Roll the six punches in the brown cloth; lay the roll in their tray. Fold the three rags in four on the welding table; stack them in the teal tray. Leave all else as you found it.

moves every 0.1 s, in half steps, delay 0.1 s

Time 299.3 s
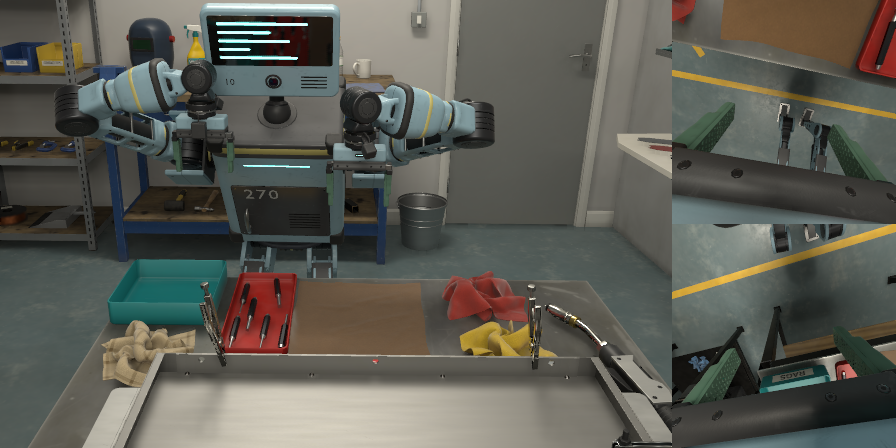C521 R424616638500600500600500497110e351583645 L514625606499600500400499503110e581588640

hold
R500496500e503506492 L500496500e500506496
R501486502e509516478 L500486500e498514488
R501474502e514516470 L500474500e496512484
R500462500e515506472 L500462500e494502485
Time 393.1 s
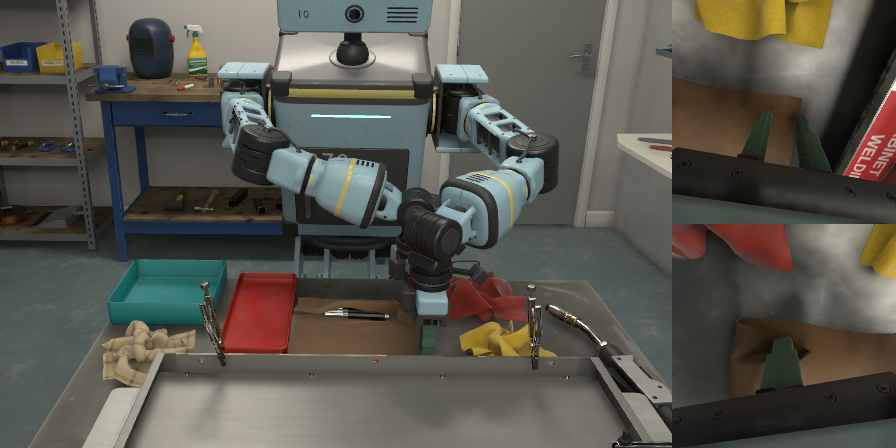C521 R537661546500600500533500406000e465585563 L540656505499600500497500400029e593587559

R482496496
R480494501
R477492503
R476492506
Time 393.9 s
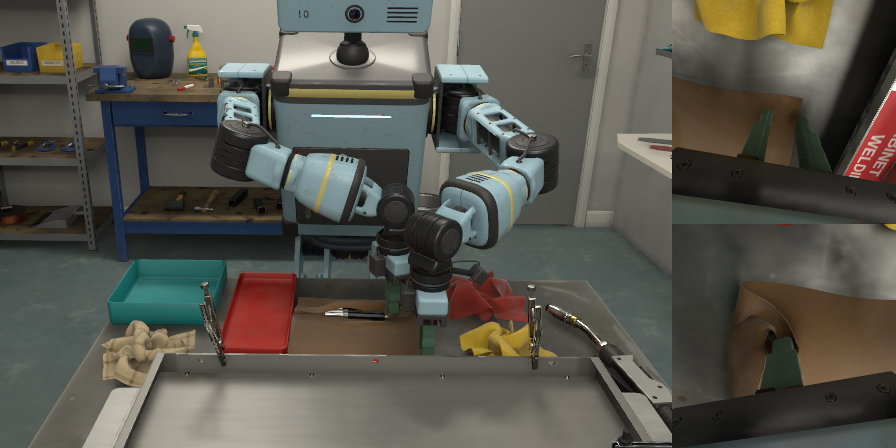C521 R528658547500600500533500406000e456583562 L540656505499600501497500400029e593587559

R470498502
R470500502
R470500502
R469500500
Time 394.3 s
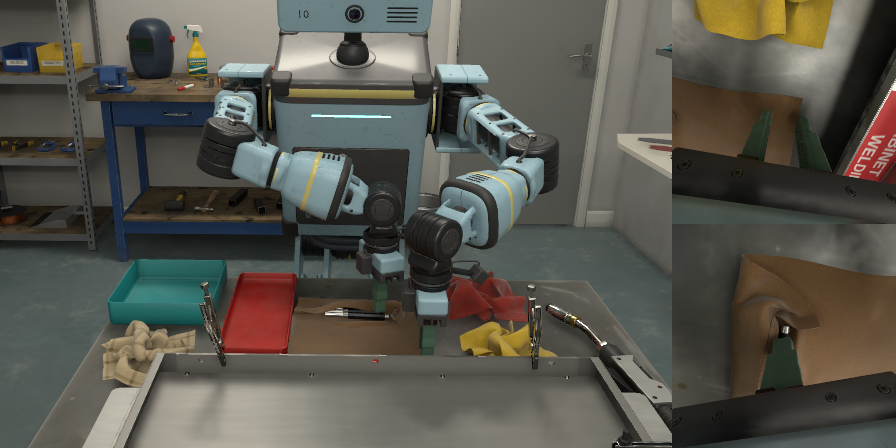C521 R521658548500600500533500406000e448581561 L540656505499600501497500400029e593587559

R470500500
R473500500
R478500500
R485500501
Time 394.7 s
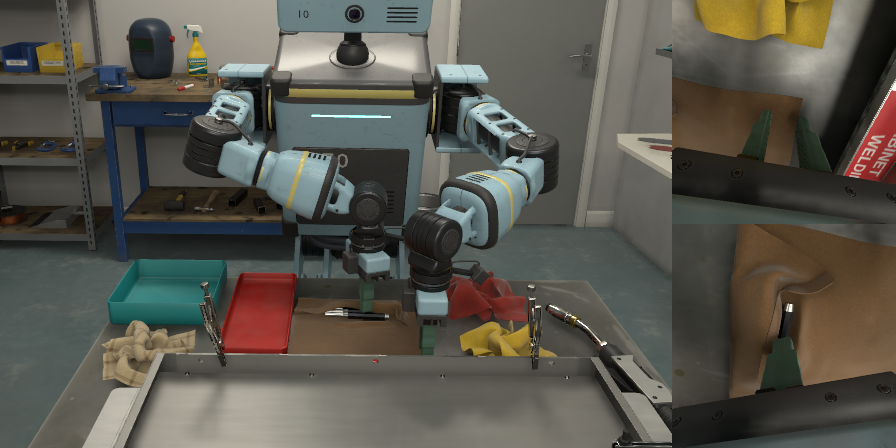C521 R516658548500600500533500406000e443581561 L540656505499600501497500400029e593587559

R491500500
hold
hold
hold
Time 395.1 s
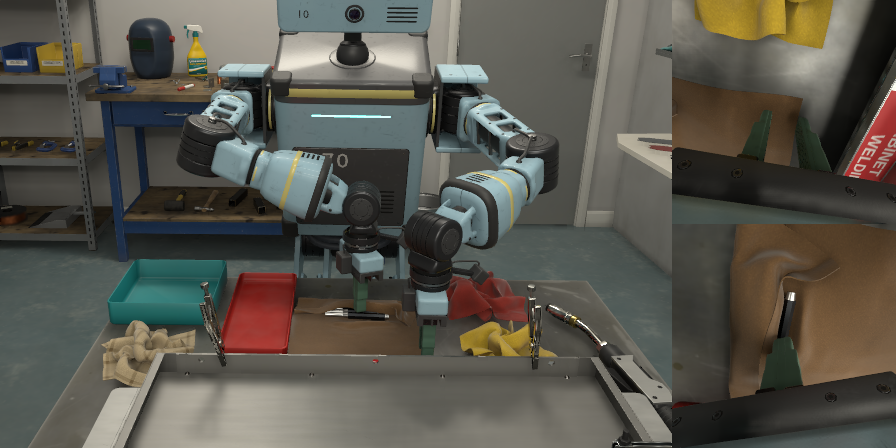C521 R513658548500600500533500406000e441581561 L540656505499600501497500400029e593587559

R500486500
R500472500
R499466498
R497470499
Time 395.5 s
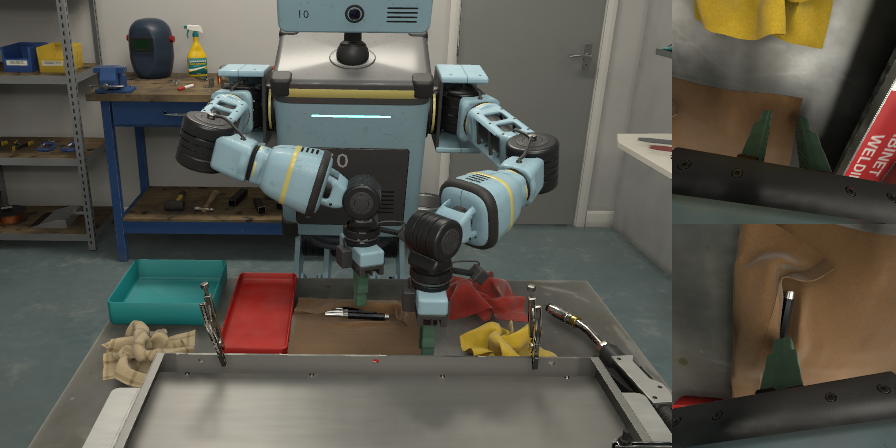C521 R513654548500600500533500406000e441579561 L540656505499600500497500400029e593587559

R496480500
R496492500500498500500
R494500501502494499500
R490500503504490498510
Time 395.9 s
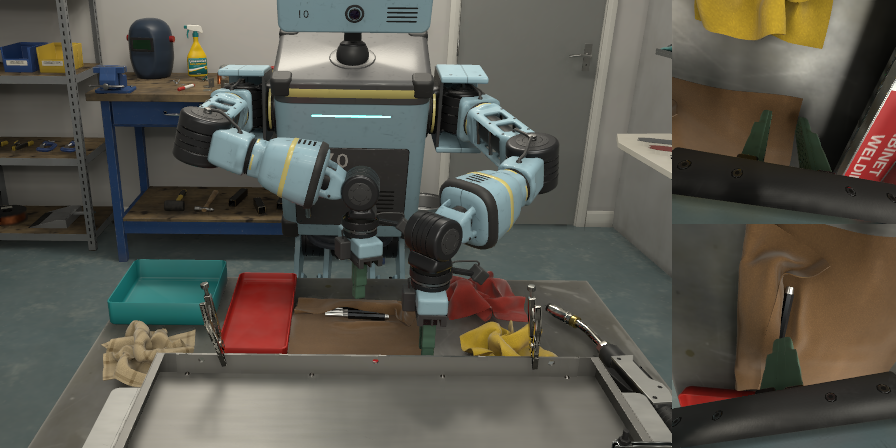C521 R512650548500600500534500406000e440577562 L540656505499600501497500400029e593587559

R488500504505484497507
R487502505505480497509
R483502506505478497500
R481502507507476496504
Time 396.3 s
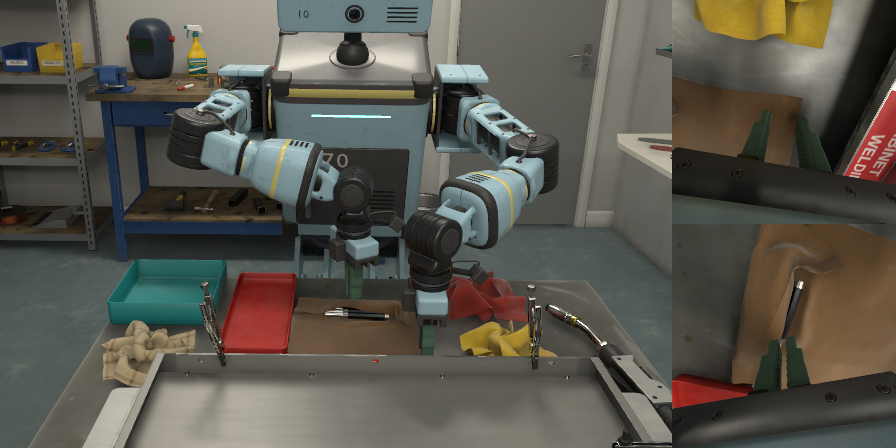C521 R510651549502600504546502411008e436577562 L540656505499600501497500400029e593587559

R481500507506472495500
R481502507508470494504
R480502508509468495500e478502505
R477502507509468495505
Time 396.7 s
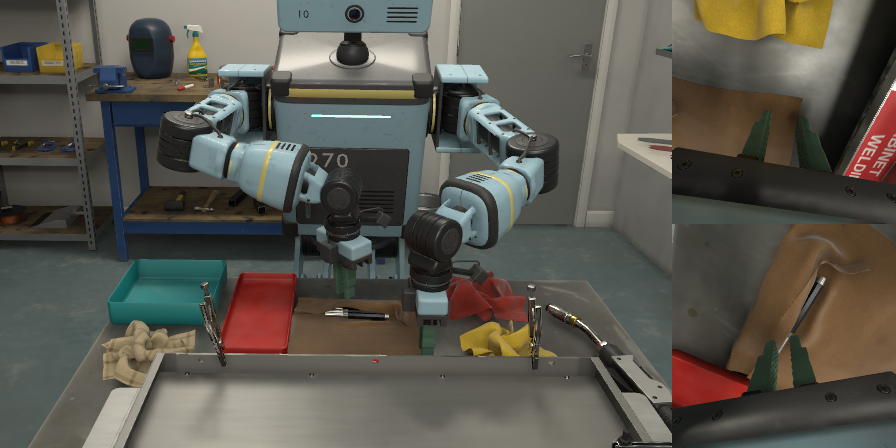C521 R506651551505599510564505423016e431579563 L540656505499600500497500400029e593587559

R475500508508466494500
R476502510510466493504
R476500510511466494500
R475502508509466495504
